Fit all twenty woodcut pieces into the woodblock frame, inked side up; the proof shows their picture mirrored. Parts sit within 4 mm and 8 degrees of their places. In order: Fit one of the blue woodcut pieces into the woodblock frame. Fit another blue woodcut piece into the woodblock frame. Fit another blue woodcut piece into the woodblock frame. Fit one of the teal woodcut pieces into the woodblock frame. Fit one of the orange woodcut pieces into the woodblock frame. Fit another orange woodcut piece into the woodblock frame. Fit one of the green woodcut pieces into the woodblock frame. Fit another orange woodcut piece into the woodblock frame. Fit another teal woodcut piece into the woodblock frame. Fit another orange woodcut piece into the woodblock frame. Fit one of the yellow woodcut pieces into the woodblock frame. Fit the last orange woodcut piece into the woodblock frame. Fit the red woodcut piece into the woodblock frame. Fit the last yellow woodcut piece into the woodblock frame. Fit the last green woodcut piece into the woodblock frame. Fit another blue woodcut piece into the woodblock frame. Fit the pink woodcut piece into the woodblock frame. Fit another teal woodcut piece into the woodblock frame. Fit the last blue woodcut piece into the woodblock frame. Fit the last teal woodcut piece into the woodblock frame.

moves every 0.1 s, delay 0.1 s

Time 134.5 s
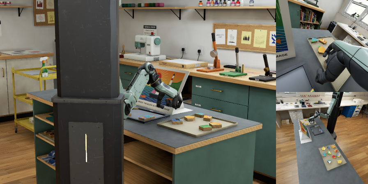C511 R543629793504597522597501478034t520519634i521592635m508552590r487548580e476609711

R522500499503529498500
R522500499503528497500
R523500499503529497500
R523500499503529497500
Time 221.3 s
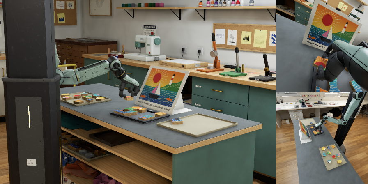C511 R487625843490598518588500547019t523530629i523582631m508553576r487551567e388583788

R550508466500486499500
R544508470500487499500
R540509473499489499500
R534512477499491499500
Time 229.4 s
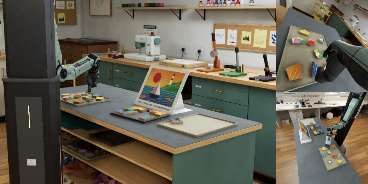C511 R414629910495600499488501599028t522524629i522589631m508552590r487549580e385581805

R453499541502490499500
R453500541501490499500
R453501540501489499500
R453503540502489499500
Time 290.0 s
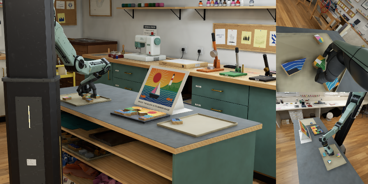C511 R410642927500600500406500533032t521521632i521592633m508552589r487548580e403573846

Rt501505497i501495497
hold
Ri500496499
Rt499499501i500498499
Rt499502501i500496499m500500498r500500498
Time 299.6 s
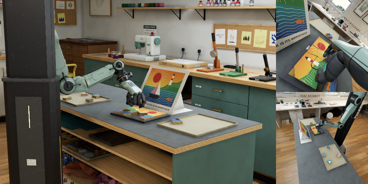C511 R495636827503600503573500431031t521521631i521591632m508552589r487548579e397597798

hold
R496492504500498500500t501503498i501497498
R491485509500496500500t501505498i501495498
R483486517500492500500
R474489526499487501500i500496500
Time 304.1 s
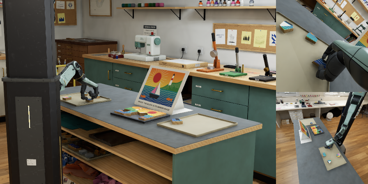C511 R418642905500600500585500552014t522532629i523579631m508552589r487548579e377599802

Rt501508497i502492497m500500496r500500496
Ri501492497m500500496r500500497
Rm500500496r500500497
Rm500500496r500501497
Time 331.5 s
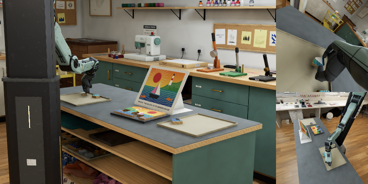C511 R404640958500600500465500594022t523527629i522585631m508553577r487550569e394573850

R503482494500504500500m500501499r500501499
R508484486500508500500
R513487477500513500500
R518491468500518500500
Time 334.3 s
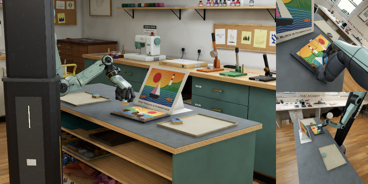C511 R480629831499600502577502436023t523527629i522585631m508554576r487551567e390599796

R523509460498524500500
R518511470498518499500
R512511481499512499500
R507508489499507500500
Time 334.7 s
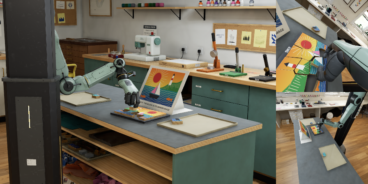C511 R490633813500600501549501413023t523527629i522585631m508554576r487551567e398597797

R503503495499503500500
hold
hold
hold
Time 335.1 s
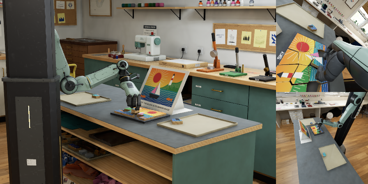C511 R492635810500600500543500410023t523527629i522585631m508554576r487551567e401596797

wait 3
R500501500500500499500
R499502500501500498500
R499503500502501497500
R499504500
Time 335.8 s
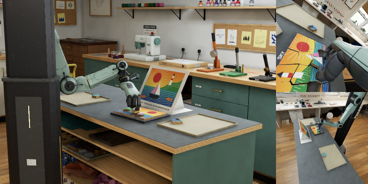C511 R492636810501600501543500410023t523527629i522585631m508554576r487551567e400597797

R500504500
R500504500
R500504500
hold
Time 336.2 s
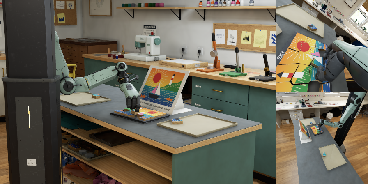C511 R492637810503600502543500410023t523527629i522585631m508554576r487551567e398597796

hold
hold
R500502500
R500504500
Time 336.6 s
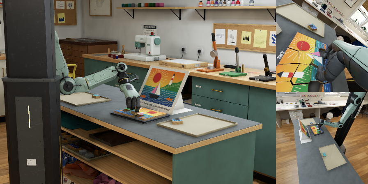C511 R492638810503600502543501409023t523527629i522585631m508554576r487551567e398597796

R500505500
R500504500
R499503500t499508498
R499502501
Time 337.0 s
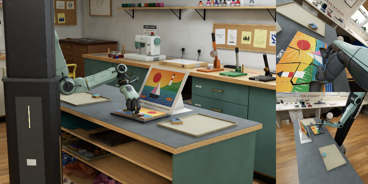C511 R492640810503600502542501409023t523527629i522585631m508554576r487551567e398597796

R499502501
R500501501
hold
hold
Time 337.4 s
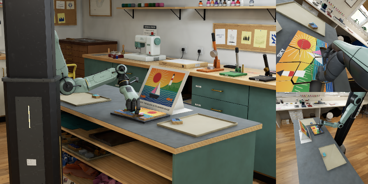C511 R492641811503600502543500409023t521527629i522585631m508554576r487551567e398597796

hold
Rt501504499i501496499
Rt500499500i500500501
Ri500501500
hold
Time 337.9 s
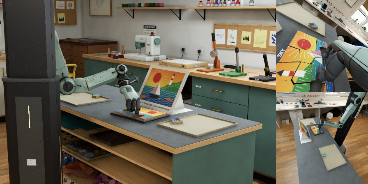C511 R492641811503600502543501409023t521527629i523585631m508554576r487551567e398597796

Rt500498500i500503499m500500501r500499501
Rt500497500i499504500m500499506r500498506
Ri499503500m500498509r500497508
Rm500498509r500498509
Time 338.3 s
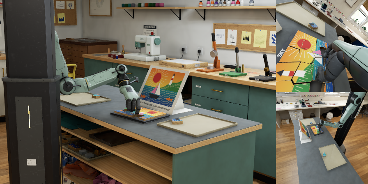C511 R492641811503600502543501409027t521524629i522588631m508554579r487550571e398597796

Rm500500507r500499506
Ri500500499m500500505r500500504
R500497500
R500494500m500500501
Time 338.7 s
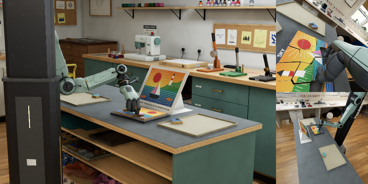C511 R492641811503600502543501409028t521524629i522589630m508552589r487548579e398597796

R500491500
R500489500
R500491500m500500501
Rr500500501
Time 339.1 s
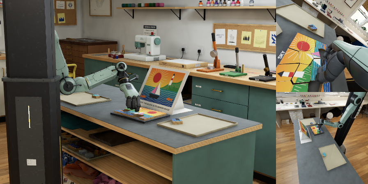C511 R492637811503600502543501410028t521524629i522589630m508553589r487548579e398597796

hold
R500500500
hold
R502495498500498500500t500498501i499502502
R506487496500496500500
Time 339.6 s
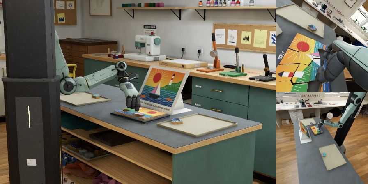C511 R492636810503600502543501410028t521524629i522589630m508552590r487548580e399597796

R514484492500491500500
R523487488500485500500t500499501
R533491482500479500500
R541494477499474500500
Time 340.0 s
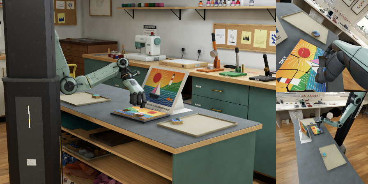C511 R500630806502600503558501419031t521522630i521591632m508552590r487548580e401596795

R546497473499471500500
R547499473500470500500
R546500473500470499500
R546500474499470498500
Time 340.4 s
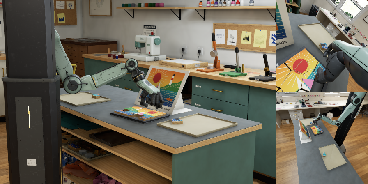C511 R520629795499600502587502452031t521521631i521591632m508552590r487548580e409594791

R544501475499471499500
R543504475500472499500
R541508477500474498500
R535512480500478498500
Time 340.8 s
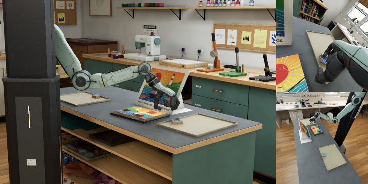C511 R539631785498600500600502493031t521521631i521591632m508552590r487548580e423588783

R527514484500483498500
R517513490500489499500
R509510495500494499500
hold
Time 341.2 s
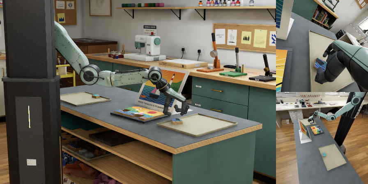C511 R550636779499600500599501516031t521521631i521591632m508552590r487548580e435579777

R500501500
hold
hold
hold
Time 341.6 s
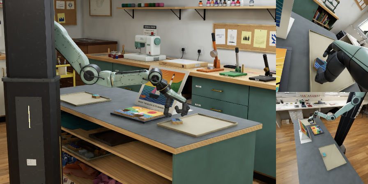C511 R551637778500600500599500517031t521521631i521591632m508552590r487548580e436579777

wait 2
R500505500
R499509500
R499511500
R500509500
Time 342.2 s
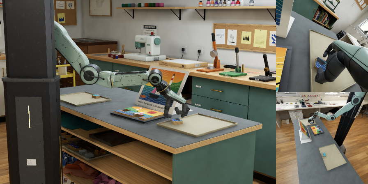C511 R550639778500600500599500517031t521521631i521591632m508552590r487548580e436579777

R500507500
R500504500
hold
hold
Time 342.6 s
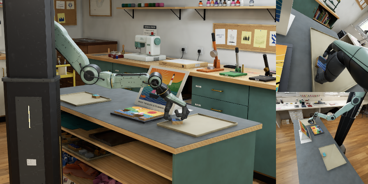C511 R550642778500600500599500517031t521521631i521591632m508552590r487548580e436579777

Rt500502498i500499498
Rt501505498i501496498
R500500500i501496499
Ri501495500
Rt500498501i500499500
Rt499501500i500497499m500500498r500500498
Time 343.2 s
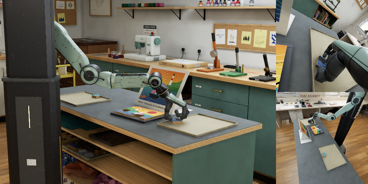C511 R551642778500600500599500517026t522524629i522587631m508552590r487548580e436579777

Rt500505500i501495498m500499496r500500496
Rt500506499
Rt501508498i501492498m500500496r500500496
Rt501509497i501491498m500500496r500500497
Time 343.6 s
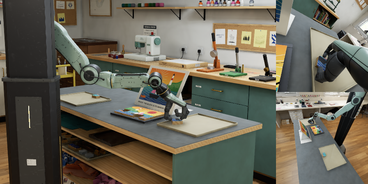C511 R550642778500600500599500517026t522524630i523587630m508552586r487548576e436579777

Rm500500496r500500497
Rm500500496r500501497
Rm500500496r500501497
hold
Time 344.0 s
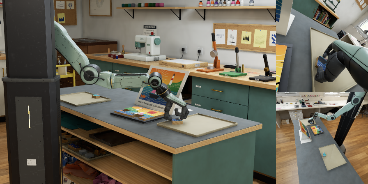C511 R551642778500600500599500517026t522524630i522587631m508552581r487549572e436579777

Rm500500497r500501497
R500501500
Rm500501498r500501497
hold
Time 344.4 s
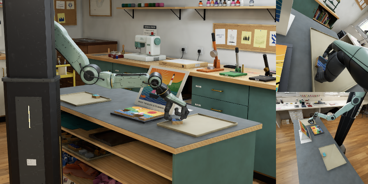C511 R551642778500600500599500517026t522524630i522587631m508552578r487550569e436579777

Rm500502498r500502499
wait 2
R499498500
R499494500
R500487500
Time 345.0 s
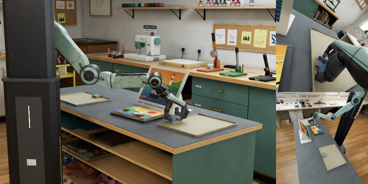C511 R550642778500600500599500517027t522524630i522587631m508554575r487552568e436579777

R500482500
R496481502500498500500
R490483504500496500500
R481486507500492500500
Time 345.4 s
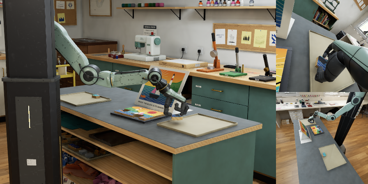C511 R550635779500600500598500518027t522524630i522587631m508554575r487552568e435580777

R471489511501488501500
R460492516501483501500
R451496519500480500500
R447499520500478501500
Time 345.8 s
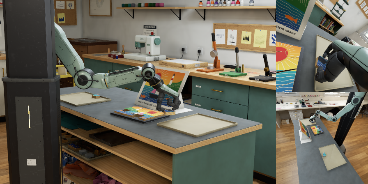C511 R537630783500600500594500535027t522524630i522587631m508554575r487552568e426586777

R447500521500478501500
R448503521501478501500
R449507520501478502500
R457510517501481502500
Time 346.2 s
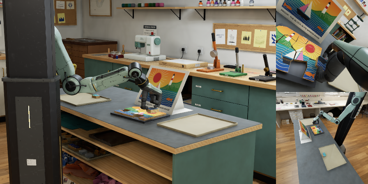C511 R514630792502600500577499563027t522524630i522587631m508554575r487552568e410594778

R467512514501486501500
R478511509500490501500
R486510505500494502500
R494506503
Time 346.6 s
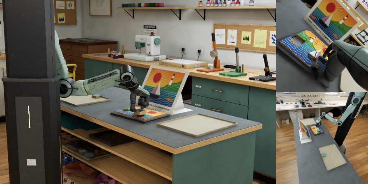C511 R499634798501600500561500579027t522524630i522587631m508554575r487552568e401597780

R498502501501499501500
hold
hold
hold
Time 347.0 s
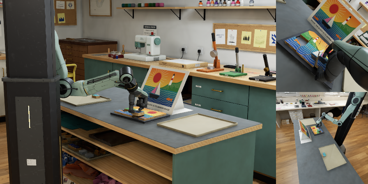C511 R497636799500600500559500581027t522524630i522587631m508554575r487552568e400597780

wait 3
R500502500
R500503500501500501500
R500504500
R500504500500500500500
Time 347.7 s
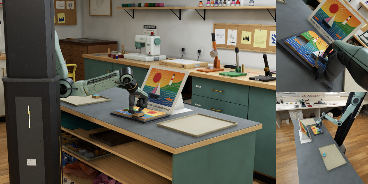C511 R497637799499600501559500581027t522524630i522587631m508554575r487552568e400597780

R500504500
R500503500
hold
hold
